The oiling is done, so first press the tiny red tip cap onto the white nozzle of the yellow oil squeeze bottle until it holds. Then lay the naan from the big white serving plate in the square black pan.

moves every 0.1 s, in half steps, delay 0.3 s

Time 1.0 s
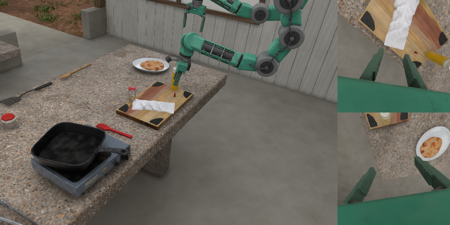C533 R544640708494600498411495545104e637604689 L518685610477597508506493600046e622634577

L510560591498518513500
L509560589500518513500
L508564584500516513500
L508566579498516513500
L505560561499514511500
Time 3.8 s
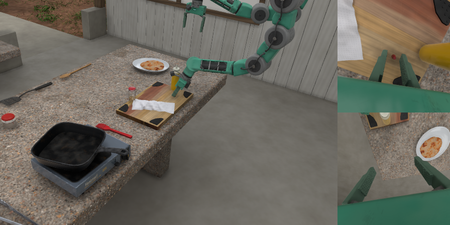C533 R544640708494600498411495545104e637604689 L520726648461591513532500595032e615637585

hold
hold
hold
hold
L500500500500500500497
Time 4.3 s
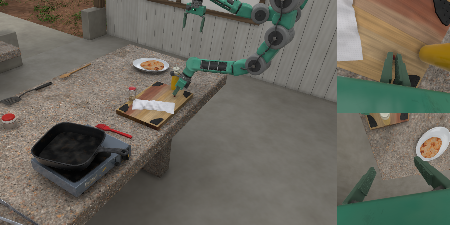C533 R544640708494600498411495545104e637604689 L520726648461591513532500595008e615637585

hold
hold
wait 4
L501472497500502500500
L500442494500504500500
L499408492500506500500
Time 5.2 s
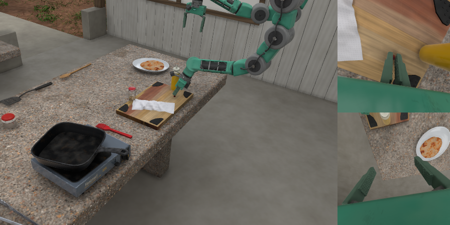C533 R544640708494600498411495545104e637604689 L520726648461591513532500595007e615637585

L499394490500506500500
L499380492500506500500
L499380492500508500500
L500380500500508500500
L500384513499506498500
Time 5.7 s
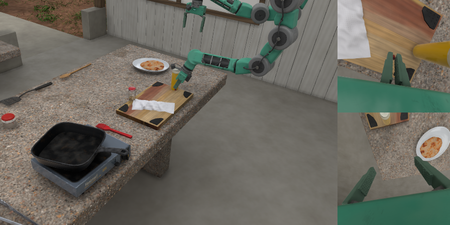C533 R544640708494600498411495545104e637604689 L520711646461591515535500594007e619636581

L499398542499506498500
L498420572500506500500
L499456597500508500500
L502486604
L503508589499506498500
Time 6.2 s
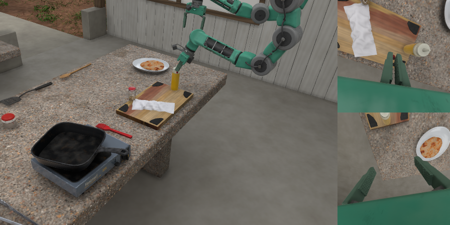C533 R544640708494600498411495545104e637604689 L520683648463591517541500591007e619634581

L502516565500504500500
L502514533
hold
hold
hold
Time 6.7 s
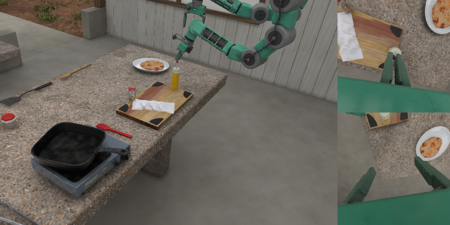C533 R544640708494600498411495545104e637604689 L520679669464591518545500589007e610632592

hold
L501504504
L502510506
L502516506
L501518502
L500520500
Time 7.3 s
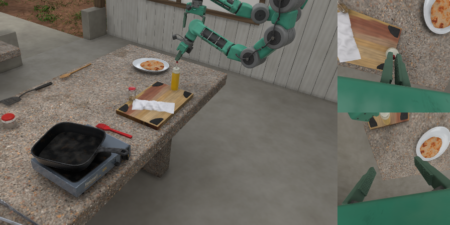C533 R544640708494600498411495545104e637604689 L520680671463591519545500589007e610632592

L500522500
L500524500
L500524500
L501522497
L505518494
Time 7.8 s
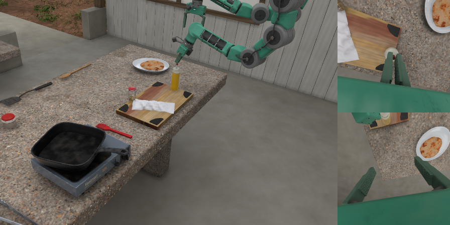C533 R544640708494600498411495545104e637604689 L521685672464591519545500589007e610632592

L505512496
hold
hold
L503508497
L502504499499500498514
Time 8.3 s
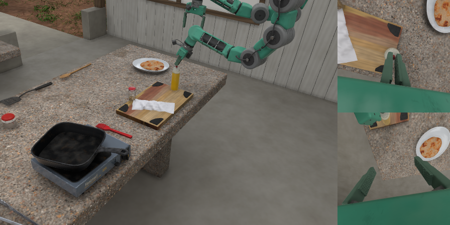C533 R544640708493600498411495545104e637604689 L521688672463591519545500589007e610632592

L502502499
hold
hold
hold
hold
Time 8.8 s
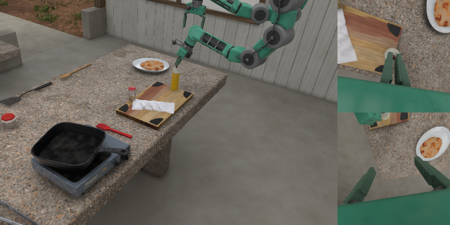C533 R544640708494600498411495545104e637604689 L521688672463591519545500589007e610632592

L500498500497500499500
L502492499495500491500
L504484499490500482500
L504480499487500473500
L507482496483500467500
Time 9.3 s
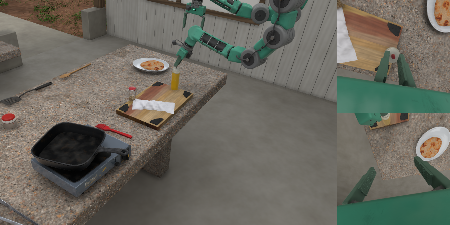C533 R544640708494600498411495545104e637604689 L521688672464591518545500589021e610632592

L507484496482500464500
L508486498482500464478
L506494498484500469500
L504502499488500476500
L504506499
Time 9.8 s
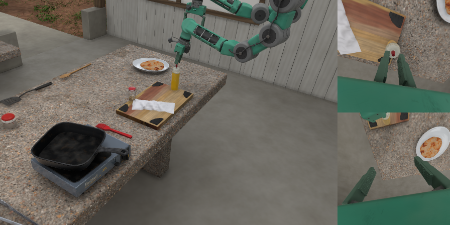C533 R544640708494600498411495545104e637604689 L522684671484598508545500589021e600627600

hold
hold
L500500500500500500500
hold
hold
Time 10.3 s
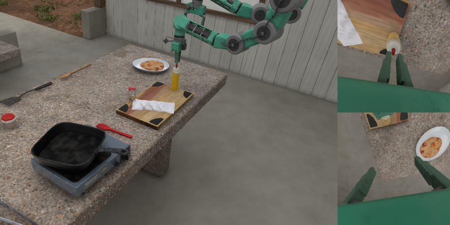C533 R544640708493600498411495545104e637604689 L523684671501600500545500589010e592621607

hold
hold
hold
L498506501
L498514501
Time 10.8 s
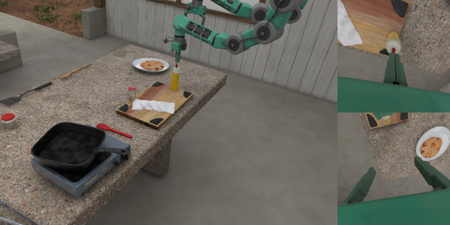C533 R544640708494600498411495545104e637604689 L523684671501600500545500589000e592621607

L503526495
L510534491
L515538487
L518544484
L520546483
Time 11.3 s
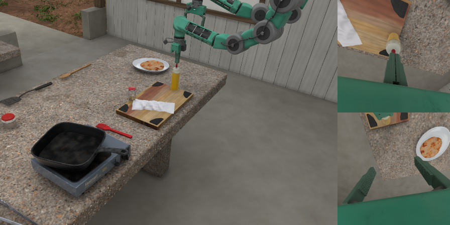C533 R544640708494600498411495545104e637604689 L523686671501600500545500589000e592621607

hold
hold
L524554482
L527562479
L531570478
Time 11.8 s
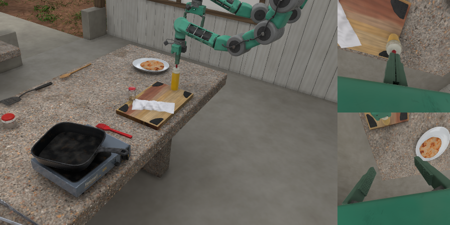C533 R543640708493600498411495545104e637604689 L523687671499600502545499589000e594623605

L532574475
hold
hold
L535582472
L537588470
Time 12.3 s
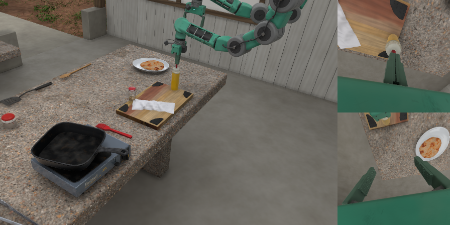C533 R543640708493600498411495545104e637604689 L523687671497600503545499589000e595623605

L537590470
R508504498 L510504497499500498500
hold
L504504499500500500500
hold
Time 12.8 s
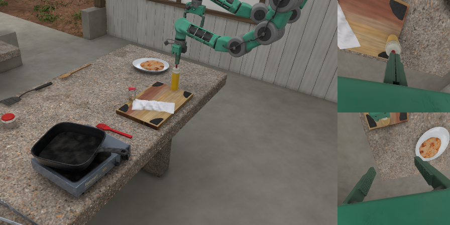C533 R543640708493600498411495545104e637604689 L523688671497600504545498589000e595624604

L502506499
L504504499
L504488499501500504500
L502468499503500510500
L500448500508500518500
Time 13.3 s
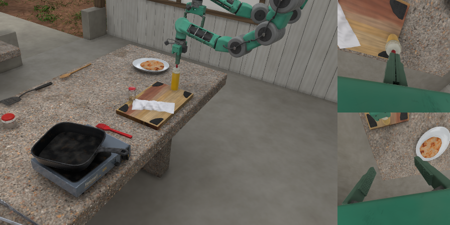C533 R544640708493600498411495545104e637604689 L523687671497600504545498589000e595624605

L500440500512500525500
L503440497514500531500
L509442495515500533500
L511444494514500531500
L513448494510500526500
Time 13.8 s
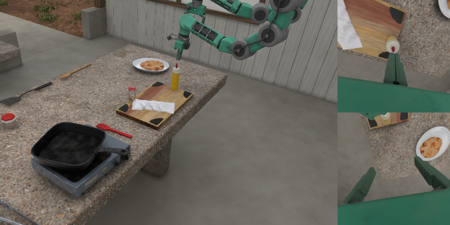C533 R544640708494600498411495545104e637604689 L523679671486599508545499589000e600626600

L509466495507500517500
L503484497
L500498500
hold
hold
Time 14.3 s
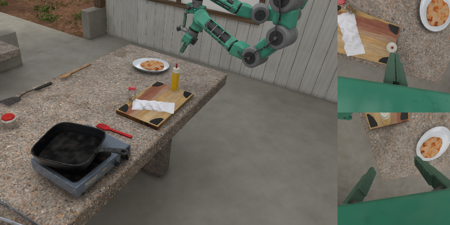C533 R544640708494600498411495545104e637604689 L526667670465592518546500589000e611631591

hold
hold
B502499506
B505497516
B508494529
B512492542
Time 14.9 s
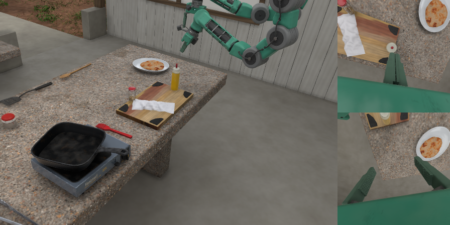C533 R544640708494600498411495545104e637604689 L526666669464591518546500589000e612631591

B515490554
B518489563
B521487570
B523486575
B523486578
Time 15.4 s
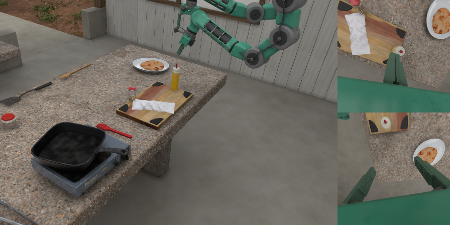C533 R535640701494600497407495537104e627604691 L521666661462591515537500593000e614631591

B524486581
B523487579
B523487576
B521487571
B519488563
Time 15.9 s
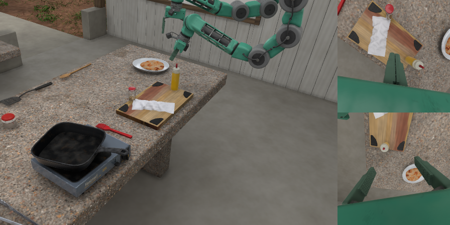C533 R511640675495600496400495508104e604604693 L509666633460591504508500600000e618631593

B515490554
B512493542
B508496530
B503498518
hold
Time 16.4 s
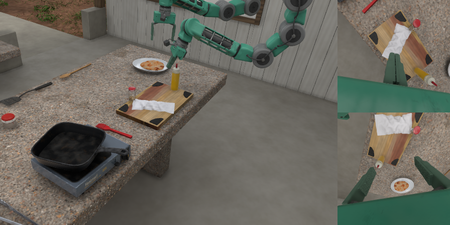C533 R498640651496600495401495485104e583604688 L505666609460591494485500599000e621631595

hold
hold
hold
hold
R495510518499510503496
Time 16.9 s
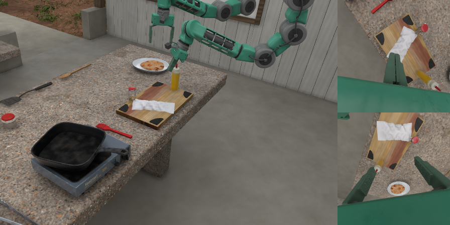C533 R496640642497600494403495477104e579604686 L507666600461591491478500597000e623631595

R489520537497520503500
R483532558495530506500
R481536567494536506500
R479544574494540506500
R480544576494542506500
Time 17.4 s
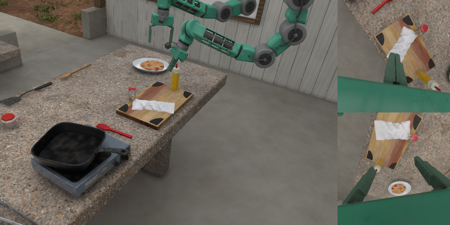C533 R495641644495600494402494481104e580606688 L506666600460591491478500597000e623631595

R482544575496542508500
R484544574496542508500
R484546574494540506500
R484546574494540506500
R484546576494540508500
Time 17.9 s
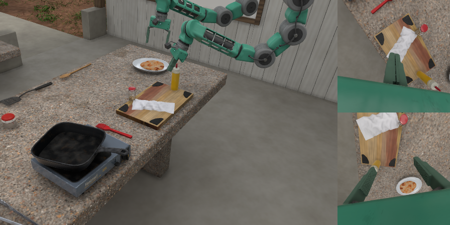C533 R490651660488599491401489513100e584615696 L506666600461591491478500597000e623631595

R486548576494542508500
R488546575494542508500
R487546573496540508500
R489548573495540506500
R488548575494540508500
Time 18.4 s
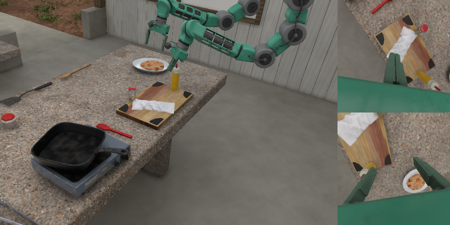C533 R486663680478597493414485549100e590622703 L506666600461591491478500597000e623631595

R489548577494540508500
R491548576494540508500
R493548576494542506500
R493548576494542508500
R493550576496540508500
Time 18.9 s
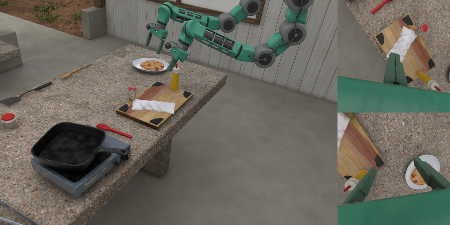C533 R483675699471596497437483576100e595626707 L506666600460591491478500597000e623631595

R494550573496540508500
R496550575494542506500
R497550576494542508500
R499552576494540508500
R498552574496540508500
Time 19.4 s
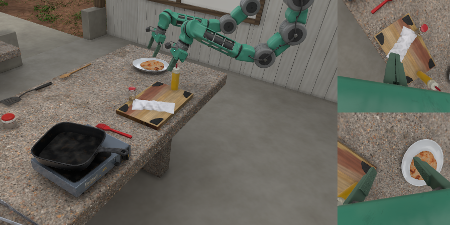C533 R481687717465594503468485593100e598629711 L506666600460591491478500597000e623631595

R498552574496542508500
R499552576494542508500
R502552573494540508500
R502552573494540506500
R504554572495540506500
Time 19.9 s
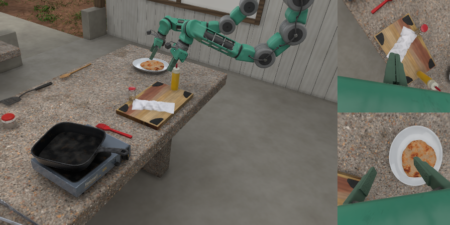C533 R481699735462592511503489599100e598631714 L506666600460591491478500597000e623631595

R504552572496542508500
R507552569496540508500
R507552567494538508500
R505544557495532506500
R503532543497524503500
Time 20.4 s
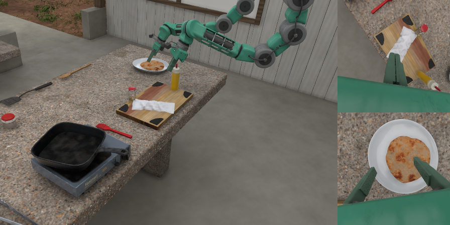C533 R481712753462590520537495593100e594630717 L506666601460591491478500597000e623631595

R503516522499514503500
hold
hold
hold
hold
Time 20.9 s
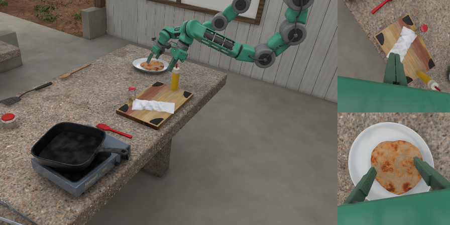C533 R483721765464590525558500582100e588629722 L506666600460591491478500597000e623631595

R501520497
R505538496
R507546496
R502536499
R500522500
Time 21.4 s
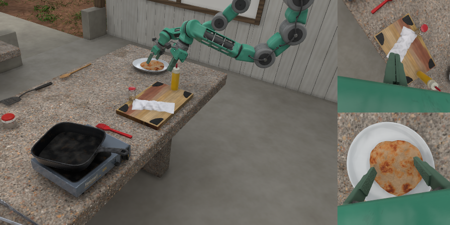C533 R483723766464589526559500581100e588629722 L506666600460591491478500597000e623631595

R504514499
hold
hold
hold
R506510498499500498490
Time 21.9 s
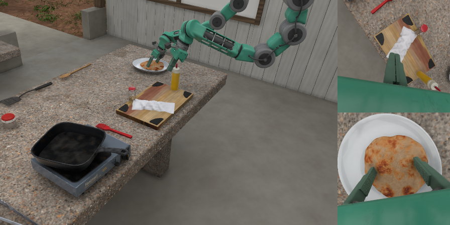C533 R483729765463589526559500581099e585627722 L506666601460591491478500597000e623631595

R506512498499500498490
R506514498499500498490
R506516498
R506516498499500498490
R506516500497500499490
R506518500497500499490
R506518500499500498490
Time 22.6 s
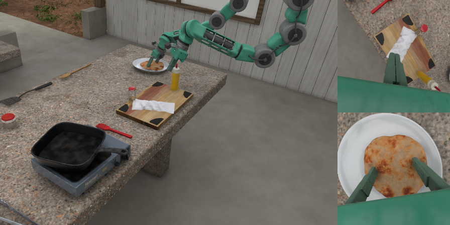C533 R483730765464589526559500581090e584627723 L506666601460591491478500597000e623631595

R506518498499500498490
R506520498499500498490
R508520498499500498490
R508522498499500498490
R510522497499500498490
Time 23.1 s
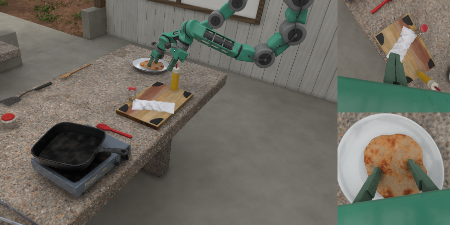C533 R482731766463589526559500581069e582626723 L506666601460591491478500597000e623631595

R510522497497500499490
R511522496497500497490
R513518496499500496490
R513518496499500496490
R515516493499500498490
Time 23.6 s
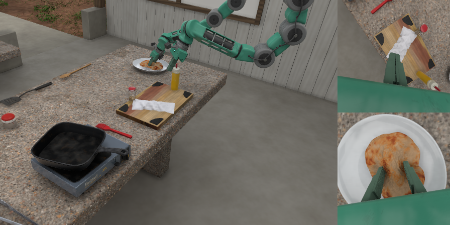C533 R481732767463589527558500581046e580624724 L506666601460591491478500597000e623631595

R513514496497500499490
R513514494499500498490
R510512497499500498490
R509512495499500498490
hold
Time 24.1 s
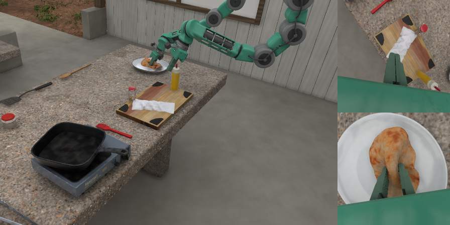C533 R481732767463589526558500581023e580624725 L506666601460591491478500597000e623631595

hold
hold
R506480498
R504448499499500498496
R499416498499500498509
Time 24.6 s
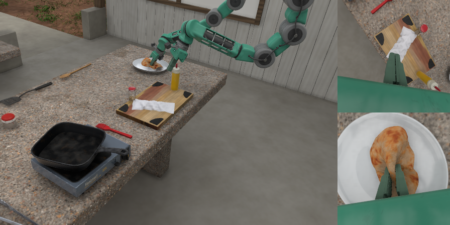C533 R481733766463589526558500581011e579624725 L506666601460591491478500597000e623631595

R495396497
R494386495497498499500
R498386494
R500388494497496497500
R498388492
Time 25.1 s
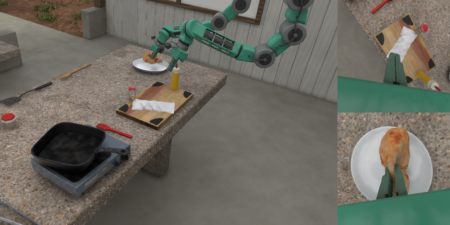C533 R481717766464590526558500581008e588628722 L506666600461591491478500597000e623631595

R495388491499496496500
R496390489
R495388483499498496500
R495392477497498497500
R492406473
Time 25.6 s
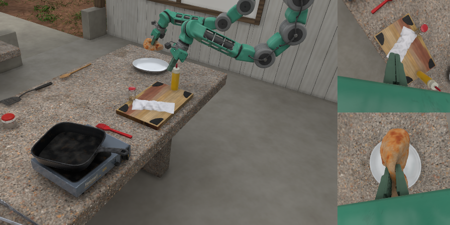C533 R481690764465591523556500583011e593628720 L506666600461591491478500597000e623631595

R492426475499498498500
R496458482
hold
hold
hold
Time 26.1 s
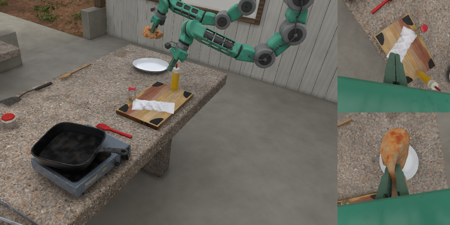C533 R480668758466591522555500584011e592625719 L506666600460591491478500597000e623631595

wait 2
B501501502
B506507510
B513516525
B522526541
B531534554
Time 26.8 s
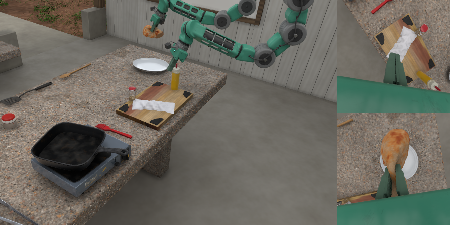C533 R480667758466592522554500584011e591625719 L507666600461591491478500597000e623631595

B539540565
R496498495 B544542571
B547542574
B547541574
B544537567
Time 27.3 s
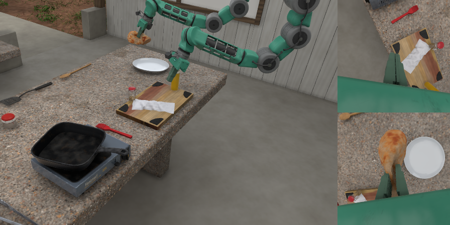C533 R455667717463592516541500591011e571625695 L506666565462591485463500593000e622631578

B538532559
B531525547
B521517533
B510508516
B506503509
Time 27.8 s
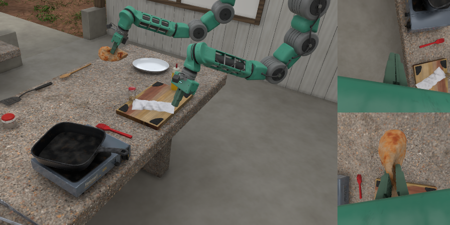C533 R426667644461592507517500599011e543625653 L512666511467591476441500581000e621631552

B513502516
B526504532
B539507548
B548510559
B554513567
